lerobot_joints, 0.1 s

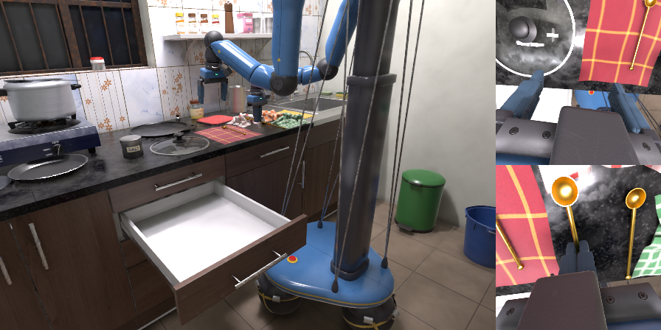R joints -33 11 84 0 -94 34, 437 13 849, 1 -1 -100, -1 -100 1, 5. L joints 17 -5 128 5 -111 -22, 406 295 992, 22 -3 -98, -12 -99 0, 94. Torso joints 770. Base. Camera -614 994 1182, 70 -61 -37, -66 -75 -4
{"right_j1.pos": -32.9, "right_j2.pos": 10.8, "right_j3.pos": 83.5, "right_j4.pos": -0.4, "right_j5.pos": -94.3, "right_j6.pos": 33.5, "right_grip.pos": 6, "left_j1.pos": 17.1, "left_j2.pos": -5.3, "left_j3.pos": 128.0, "left_j4.pos": 5.5, "left_j5.pos": -111.0, "left_j6.pos": -21.8, "left_grip.pos": 100, "t1.pos": 770.2, "forward.pos": 0.0, "left.pos": 0.0, "turn_left.pos": 0.0}

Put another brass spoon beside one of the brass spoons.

{"right_j1.pos": -35.1, "right_j2.pos": 15.5, "right_j3.pos": 78.2, "right_j4.pos": -0.8, "right_j5.pos": -93.0, "right_j6.pos": 34.7, "right_grip.pos": 5, "left_j1.pos": 17.1, "left_j2.pos": -5.4, "left_j3.pos": 128.1, "left_j4.pos": 5.5, "left_j5.pos": -111.0, "left_j6.pos": -21.8, "left_grip.pos": 100, "t1.pos": 770.3, "forward.pos": 0.0, "left.pos": 0.1, "turn_left.pos": 0.0}
